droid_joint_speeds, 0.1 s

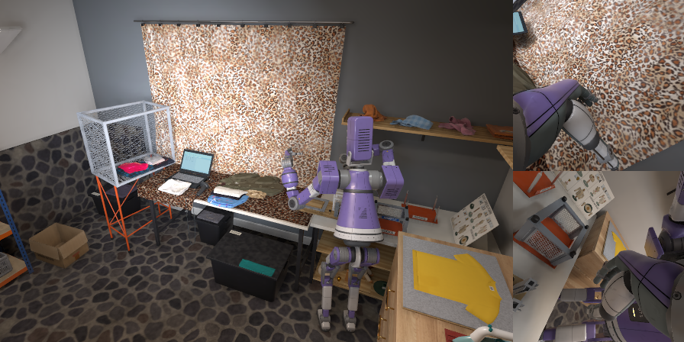R joints 135 17 -109 114 -41 95 20, 266 -42 301, -35 20 -92, -51 -86 1, 40, tips 15 19 124, 24 74 125, 6 74 125, -10 40 66. L joints 44 27 29 117 57 -60 71, 560 342 457, 67 -74 -2, -74 -67 0, 96, tips 15 12 123, 21 -106 124, 4 -106 125, -13 -107 122. Torso joints 433. Base. Camera -1641 557 1340, 90 4 -43, 4 -100 1

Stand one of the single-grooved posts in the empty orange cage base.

[-0.30, -0.75, -0.09, -0.66, -0.22, -0.04, -0.15, 0.58, 0.000, 0.000, 0.000, 0.000, 0.000, 0.000, 0.000, 0.000, 0.000, 0.000, 0.000, 0.000, -0.03, -0.02, 0.00, 0.00, 0.00, 0.02, -0.02, 0.00, 0.000, 0.000, 0.000, 0.000, 0.000, 0.000, 0.000, 0.000, 0.000, 0.000, 0.000, 0.000, 0.010, 0.000, 0.000, 0.00]
